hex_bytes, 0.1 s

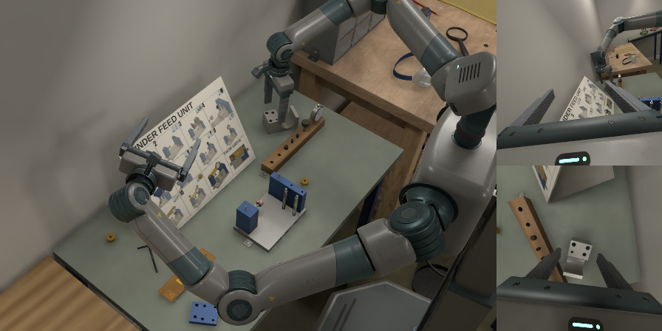R 144 1405 1460, 0 100 0, -42 0 91, 90. L -146 1094 1041, 25 17 95, 93 23 -28, 128. Camera 1487, 3 76 65, 100 -4 0

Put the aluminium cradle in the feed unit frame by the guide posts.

7FB80A8008018028144C5800800800800800800000
